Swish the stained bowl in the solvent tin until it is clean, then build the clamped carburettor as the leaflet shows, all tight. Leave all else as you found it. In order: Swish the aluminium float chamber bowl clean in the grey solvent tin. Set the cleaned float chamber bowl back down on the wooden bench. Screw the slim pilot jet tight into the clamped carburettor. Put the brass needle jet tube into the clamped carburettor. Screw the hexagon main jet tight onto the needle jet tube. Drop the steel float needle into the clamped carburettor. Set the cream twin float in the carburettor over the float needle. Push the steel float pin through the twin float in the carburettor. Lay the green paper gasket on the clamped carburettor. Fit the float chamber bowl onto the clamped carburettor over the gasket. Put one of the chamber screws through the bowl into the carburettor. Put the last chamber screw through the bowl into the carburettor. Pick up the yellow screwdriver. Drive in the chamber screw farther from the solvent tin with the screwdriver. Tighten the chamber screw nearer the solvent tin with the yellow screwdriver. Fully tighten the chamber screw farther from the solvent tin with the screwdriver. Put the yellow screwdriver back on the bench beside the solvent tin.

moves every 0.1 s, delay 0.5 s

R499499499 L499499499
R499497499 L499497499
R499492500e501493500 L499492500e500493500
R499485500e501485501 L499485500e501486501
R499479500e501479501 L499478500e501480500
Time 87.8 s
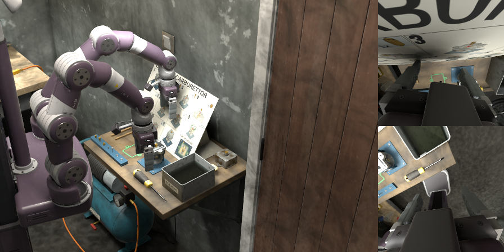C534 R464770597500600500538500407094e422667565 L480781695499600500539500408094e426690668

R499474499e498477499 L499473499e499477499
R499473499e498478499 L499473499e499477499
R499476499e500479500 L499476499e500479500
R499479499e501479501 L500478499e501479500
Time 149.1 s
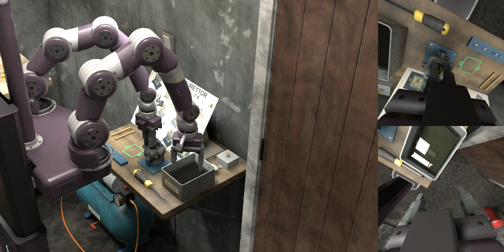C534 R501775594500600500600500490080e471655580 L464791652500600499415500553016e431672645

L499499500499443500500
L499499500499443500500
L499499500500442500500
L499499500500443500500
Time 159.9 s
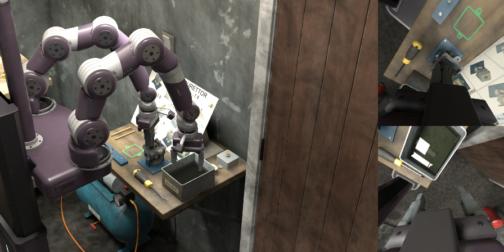C534 R501775594500600500600500490080e471655580 L464791652500600500543500590006e431672645

L498500500501561501500
L498500500501561501500
L498500500500561500500
L498500500500562500500
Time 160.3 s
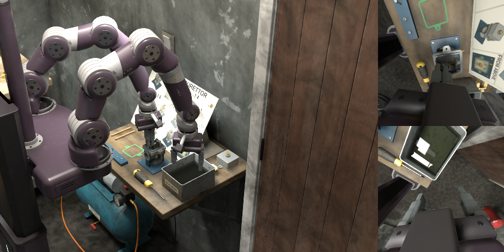C534 R501775594500600500600500490080e471655580 L464791652500600500597500523006e431672645

L498500500501561500500
L498500500501561500500
L498500500501562500500
L498500500501561500500
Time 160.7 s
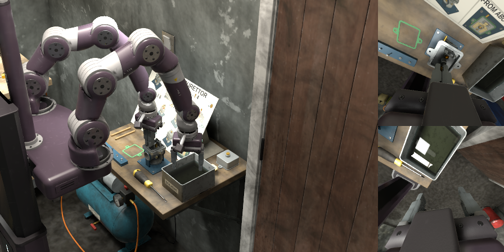C534 R501775594500600500600500490080e471655580 L464791652500600500579500439006e431672645

L498500500501561501500
L498500500501562501500
L498500500501562500500
L498500500501561500500
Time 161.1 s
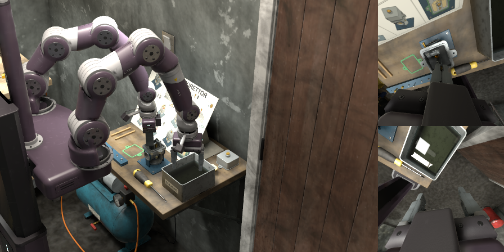C534 R501775594500600500600500490080e471655580 L464791652501600500502500400006e431672645

L498500500501561500500
L498500500501561500500
L498500500501561500500
L498500500501562500500
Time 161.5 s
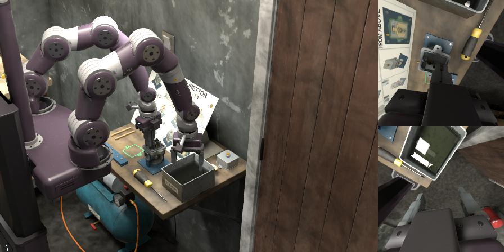C534 R501775594500600500600500490080e471655580 L464791652500600500423500436006e431672645

L498500500500561500500
L498500500500559500500
L498500500500541500500
L498500500500518500500
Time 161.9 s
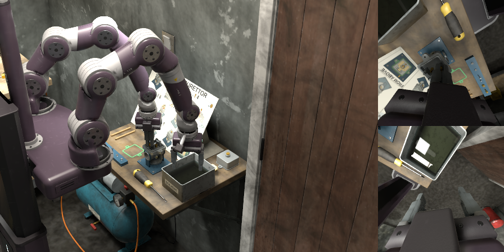C534 R501775594500600500600500490080e471655580 L464791652500600500402500519006e431672645

L498500500500504500500
hold
L498500500500500500510
hold
